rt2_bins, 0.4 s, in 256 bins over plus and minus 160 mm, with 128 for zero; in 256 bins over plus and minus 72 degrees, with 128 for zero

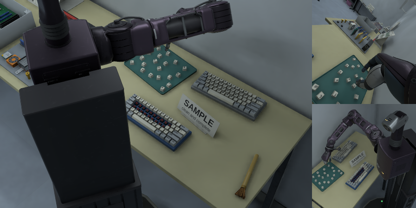R 388 -390 162, 0 0 -100, 82 58 0, 14, tips 13 20 105, 13 57 105, 5 36 62, -8 33 56, -18 32 50. Base. Camera -781 -10 1260, 62 -18 -76, -31 -95 -2

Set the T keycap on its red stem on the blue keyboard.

0 122 124 113 128 129 99 232 127 130 128 128 126 128 128 128 129 128 128 129 128 129 128 128 128 128
